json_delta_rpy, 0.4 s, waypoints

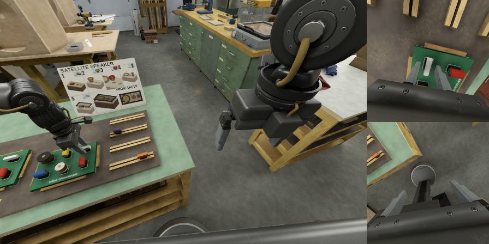R 277 -154 343, 0 0 -100, 0 -100 0, 110. L 480 414 59, 0 0 -100, -97 -26 0, 37. Base. Camera 129 -6 585, 66 -5 -75, -8 -100 0

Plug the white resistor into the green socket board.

{"right": {"position": {"x": 0.0, "y": -0.3, "z": -0.2}}, "left": {"position": {"x": -7.9, "y": -0.1, "z": 46.7}, "grip": 0.46}}
